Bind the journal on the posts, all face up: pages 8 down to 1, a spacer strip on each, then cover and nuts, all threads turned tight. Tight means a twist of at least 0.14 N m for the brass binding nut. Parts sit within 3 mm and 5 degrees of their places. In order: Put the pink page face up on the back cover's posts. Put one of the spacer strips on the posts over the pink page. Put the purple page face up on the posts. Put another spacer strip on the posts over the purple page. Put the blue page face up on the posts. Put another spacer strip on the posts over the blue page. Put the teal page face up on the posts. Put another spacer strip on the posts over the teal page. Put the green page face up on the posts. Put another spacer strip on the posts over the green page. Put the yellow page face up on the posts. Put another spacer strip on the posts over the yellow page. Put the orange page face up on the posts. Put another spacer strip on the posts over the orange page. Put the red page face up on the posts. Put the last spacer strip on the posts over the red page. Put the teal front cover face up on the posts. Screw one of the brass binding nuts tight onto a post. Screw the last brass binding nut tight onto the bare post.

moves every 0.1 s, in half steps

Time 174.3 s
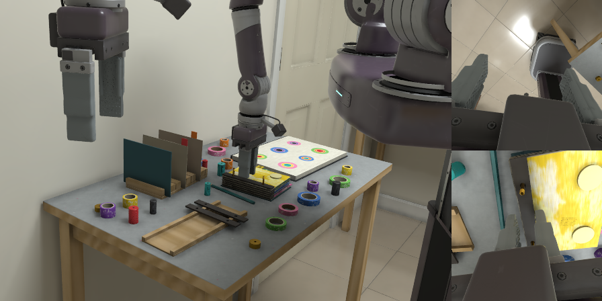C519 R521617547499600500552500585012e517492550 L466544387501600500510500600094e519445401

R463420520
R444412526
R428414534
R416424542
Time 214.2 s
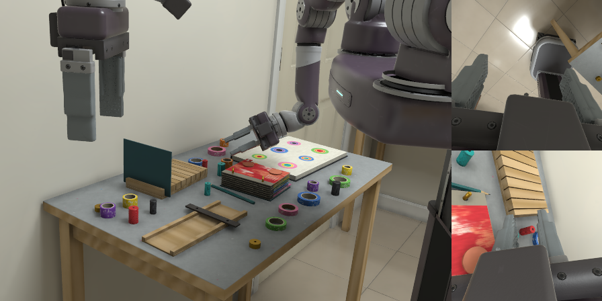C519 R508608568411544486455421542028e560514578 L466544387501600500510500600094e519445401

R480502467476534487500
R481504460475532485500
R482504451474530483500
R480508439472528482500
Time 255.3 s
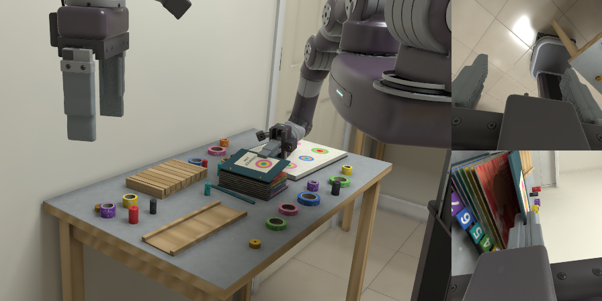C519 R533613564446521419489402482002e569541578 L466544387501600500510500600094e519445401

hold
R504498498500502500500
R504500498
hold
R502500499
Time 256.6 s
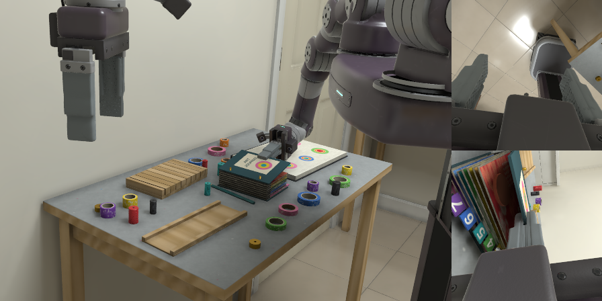C519 R533614564445522419488402482007e569542578 L466544387501600500510500600094e519445401

R502498499500500500500
hold
hold
hold
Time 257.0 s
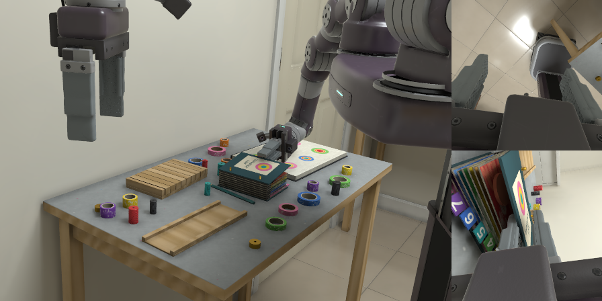C519 R533614564445522419488402482018e569542578 L466544387501600500510500600094e519445401

R508494507
R516488519
R521478526
R522472527500502500500
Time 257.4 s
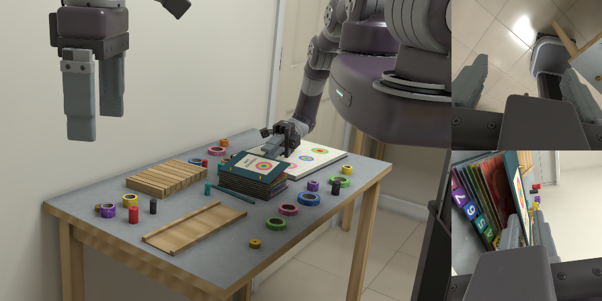C519 R536611568445522419488402482018e571541578 L466544387501600500510500600094e519445401

R508468521503504501500
R490468511504510500520
R464476499504520500500
R441486492507530501500
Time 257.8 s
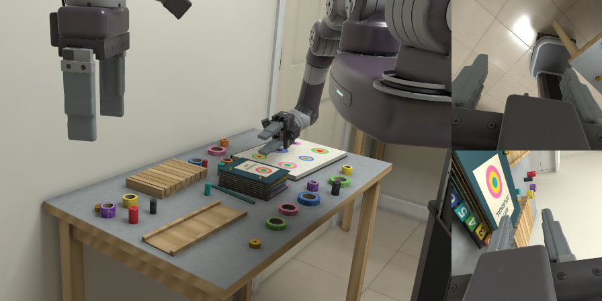C519 R531606570436524427486403480038e572532581 L466544387501600500510500600094e519445401

R427490490509536500500
R425492487507540497500
R432494481505538496500
R440494475504536494500
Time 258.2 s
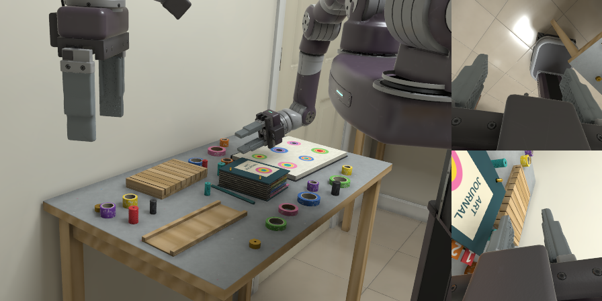C519 R515605567419528448479404481038e566523581 L466544387501600500510500600094e519445401

R447496467503532492500
R454496462502530490500
R460498457502526490500
R464500453499524489500
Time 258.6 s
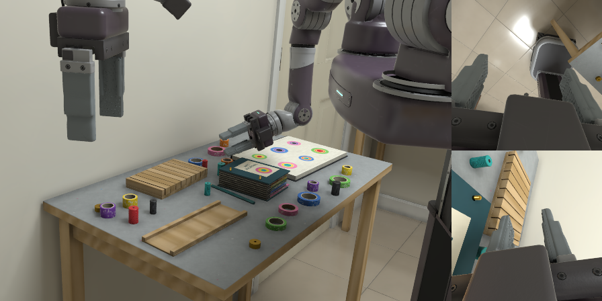C519 R505604559413535466468406485038e558516578 L466544387501600500510500600094e519445401

R468502446499522487500
R472504440498518486500
R477506431497514484500e434490467 Le500500500
R481510423496512482500
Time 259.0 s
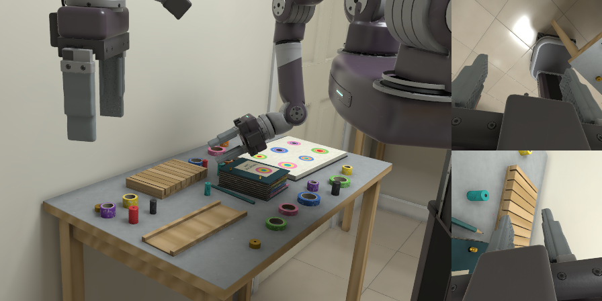C519 R498606545414545477456411492038e545513570 L466544387501600500510500600094e519445401

R489512415496506482500
R494514408497502479500
R499516403496498478500
R502516402498494477500
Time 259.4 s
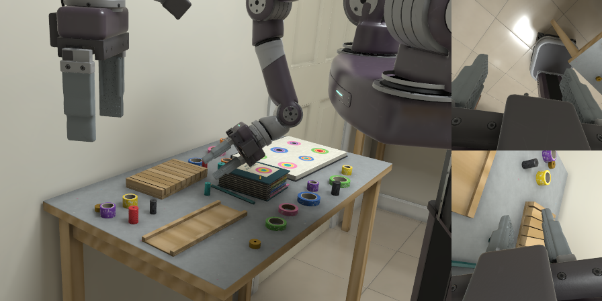C519 R497610524422558476442419495038e528511555 L466544387501600500510500600094e519445401

R509516401498490477500
R512516404501488478500
R517518408502488477500
R519518414502488475500
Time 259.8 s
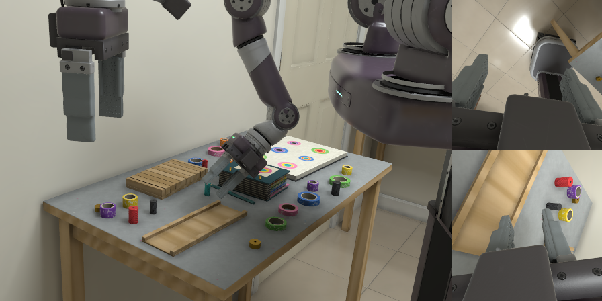C519 R499614504436571471429431489038e514509531 L466544386501600500510500600094e519445401

R525518417503488474500
R528520423507488472500
R529520429510492469500
R533520434511496466500
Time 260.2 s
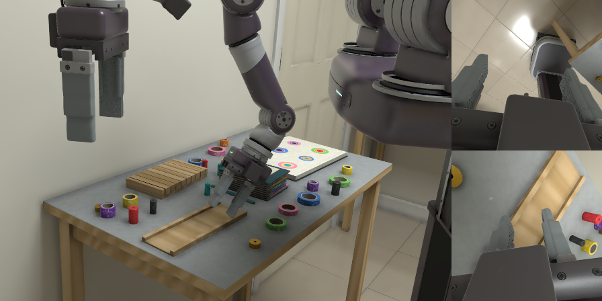C519 R505618487455585472416449480038e509505505 L466544386501600500510500600094e519445401

R533518443512502465500
R533516453515508466500
R538514464517516466500
R542510476517522466500
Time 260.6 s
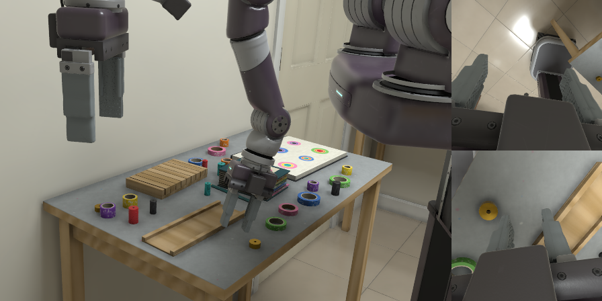C519 R513622477477596485405475484038e513500482 L466544386501600500510500600094e519445401

R542508487517526466500
R544510495516528468500
R539508499512522474500
R530506503509512481500
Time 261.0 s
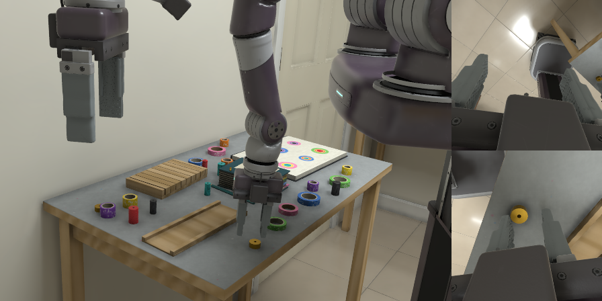C519 R521624476497600498400497501038e516498472 L466544386501600500510500600094e519445401

R520502504506506489500
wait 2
R501500502
hold
R502506499
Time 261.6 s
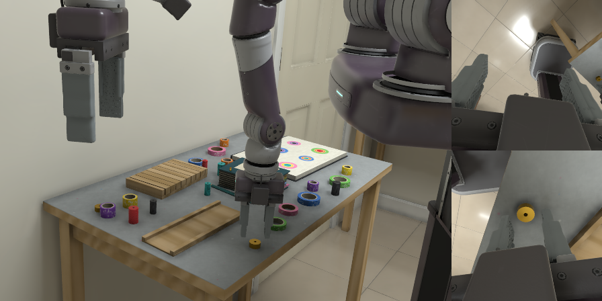C519 R523625476500600500400500502038e516498471 L466544386501600500510500600094e519445401

R504514498
R504520498
R503520501497500499500
R503518501
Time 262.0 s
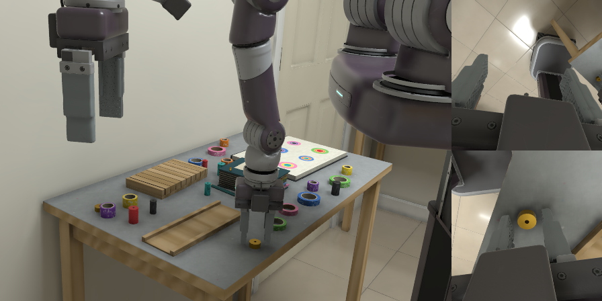C519 R523629475500600500400500502038e516502471 L466544386501600500510500600094e519445401

R503514501
hold
R501500502
R501500502501500502462
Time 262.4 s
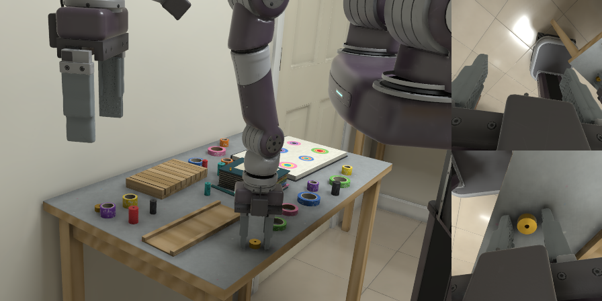C519 R523631475501600499400501502038e515504471 L466544386501600500510500600094e519445401

hold
R503498501500500500500
hold
hold
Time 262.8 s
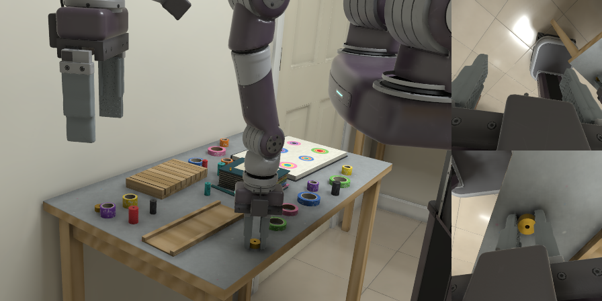C519 R523631475500600500400500502022e516505471 L466544386501600500510500600094e519445401

hold
hold
hold
R502500504
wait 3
R502486504500498500500
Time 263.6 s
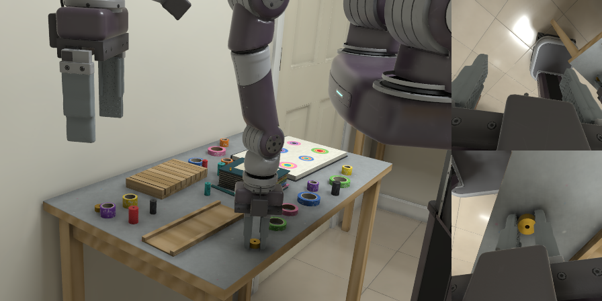C519 R523631475500600500400500502022e515505471 L466544386501600500510500600094e519445401

R504472509500496500500
R506462526500490500500
R507456543500484500500
R509452566500478500500
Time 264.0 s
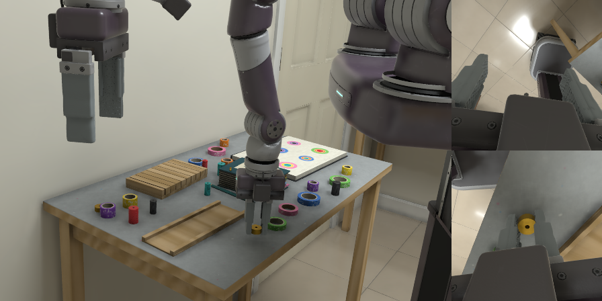C519 R523623480500600499400500495022e514497476 L466544386501600500510500600094e519445401

R512450587500474500500
R512454596500474500500
R513458598502474499500
R512462596503474501500
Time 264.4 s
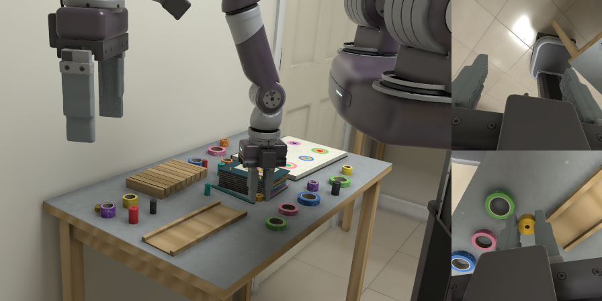C519 R525613500500600499403500475022e509488499 L465544386501600500510500600094e519445401

R513468593503476501500
R513474593502476499500
R512478592502474499500
R509484591502472499500
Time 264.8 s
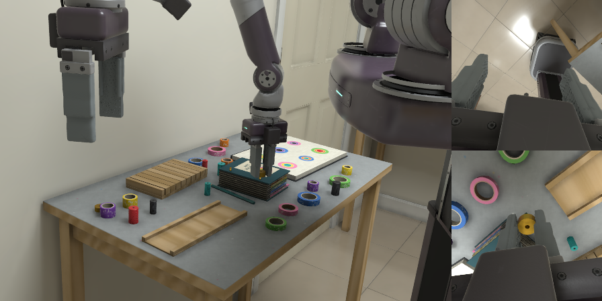C519 R528607521500600499410500457022e513482525 L466544386501600500510500600094e519445401

R510492586502474499500
R507500576500474500500
R507506563500476500500
R504508542503482501500
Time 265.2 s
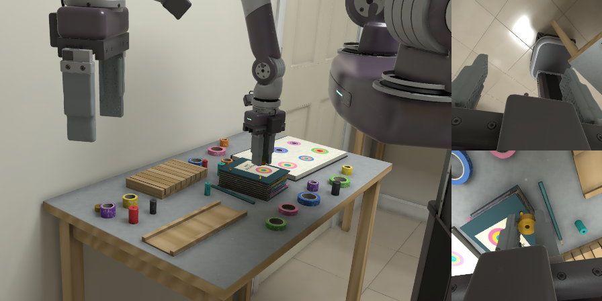C519 R529607537500600499420499440022e520481543 L466544387501600500510500600094e519445401

R502508523503488501500
R500506509
R501502502500498500500
hold
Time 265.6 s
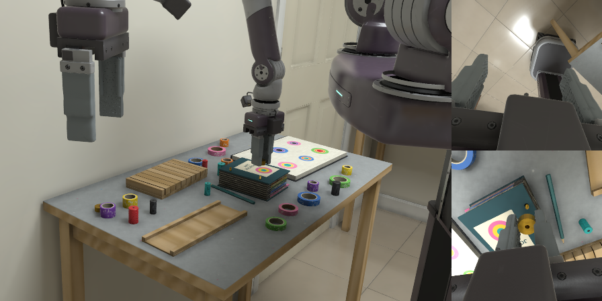C519 R529609540500600499423500436022e521482546 L466544387501600500510500600094e519445401

hold
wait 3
R501498497
hold
hold
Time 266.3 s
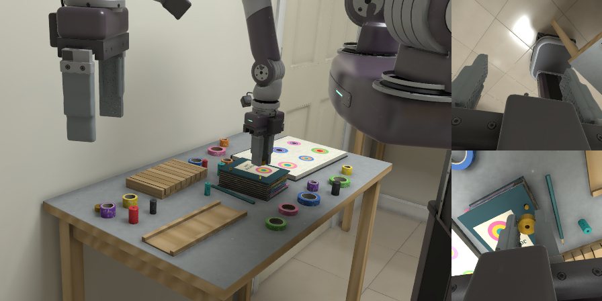C519 R529608540500600499423500436022e521482546 L466544387501600500510500600094e519445401

hold
R504506498
R505514496
R505520496
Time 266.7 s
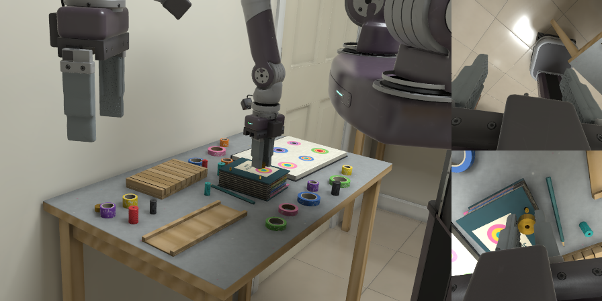C519 R530611540500600499423500436022e520484546 L466544387501600500510500600094e519445401

R505522496
R503518496
R502512499
R503506501501500502500
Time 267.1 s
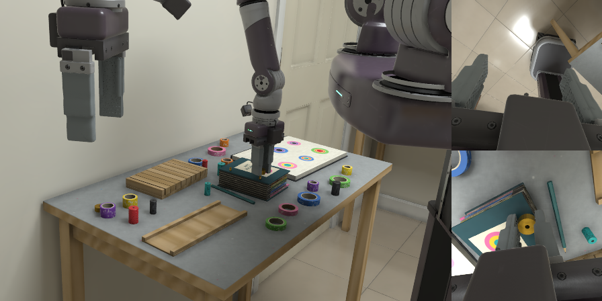C519 R530615539500600499423500436022e519489546 L466544387501600500510500600094e519445401

hold
R502498499
hold
hold
R502500499
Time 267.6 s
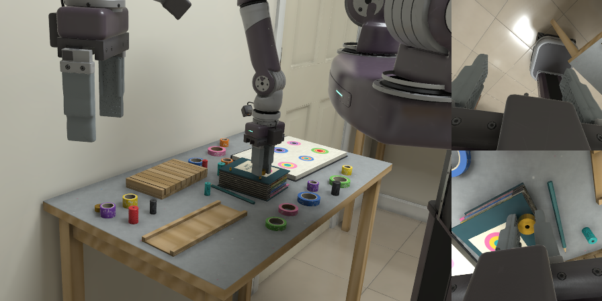C519 R530615539500600500423500436022e519489546 L466544387501600500510500600094e519445401

R502502499
R500504500500498500500
R500506500
R502506499
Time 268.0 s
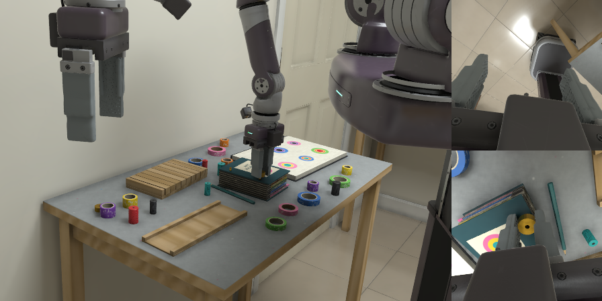C519 R530616539500600500424500435022e519490546 L466544387501600500510500600094e519445401

R502506499
R502506499
hold
R502508499
hold
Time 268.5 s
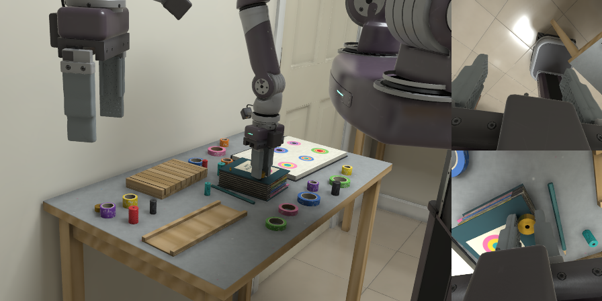C519 R530616539500600500424500435022e519491546 L466544386501600500510500600094e519445401

hold
R502498499
R502488499
R502472499e498474501 Le500500500
R503464501
